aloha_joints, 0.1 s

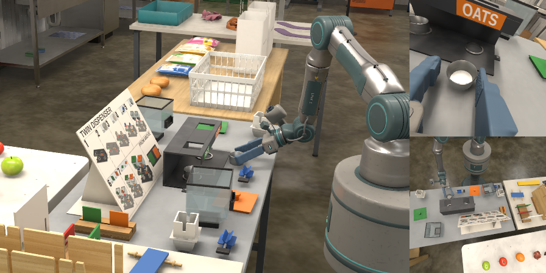R joints 50 65 105 112 58 11, 563 -327 30, 87 20 -46, 22 -97 0, 70. Torso joints 203. Base. Camera -28 1536 888, 34 -86 -38, -92 -38 4
[0.869, 1.129, 1.832, 1.955, 1.021, 0.188, 0.78, 0.203, 0.000, 0.000, 0.000]

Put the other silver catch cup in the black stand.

[0.871, 1.149, 1.861, 2.037, 1.092, 0.134, 0.78, 0.203, 0.000, 0.000, 0.000]
